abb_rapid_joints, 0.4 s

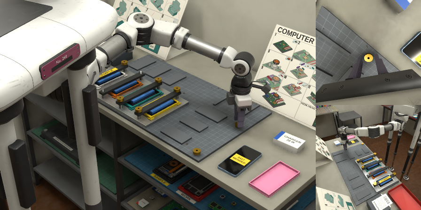R joints 0 98 104 86 81 76 -31, 670 -379 889, 0 0 -100, -80 -61 0, 35. Torso joints 671. Base. Camera -774 -891 1929, 73 42 -54, 49 -87 -2
MoveAbsJ [-0.3,97.9,104.4,86.4,81.2,76.0,-31.3], vmax, fine, tool0;
g_MoveTo 35.2;
Set_torso [671.2];
Set_base [0.0,0.0,0.0];

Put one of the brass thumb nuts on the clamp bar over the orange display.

MoveAbsJ [0.0,97.2,104.9,86.0,81.6,75.6,-31.1], vmax, fine, tool0;
Set_base [0.2,0.0,0.0];
